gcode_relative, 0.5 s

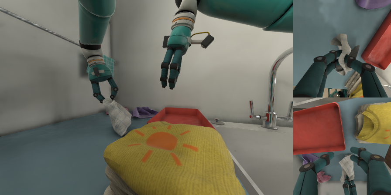R 497 -96 188, 18 14 -97, -86 50 -9, 40, tips 0 -29 146, 12 28 147, -12 28 147. L 605 130 122, 2 -28 -96, 6 -96 28, 0, tips 0 8 144, 12 -3 147, -12 -3 146. Base. Head -3 3. Camera 194 -5 157, 100 -5 -5, -5 -100 0

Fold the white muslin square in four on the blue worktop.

T1 G91 G1 X0.0 Y0.0 Z0.0 A0.0 B0.0 C0.0 S40.5
T2 G91 G1 X-2.6 Y46.9 Z-38.9 A-3.4 B-0.1 C-0.1 S0.2
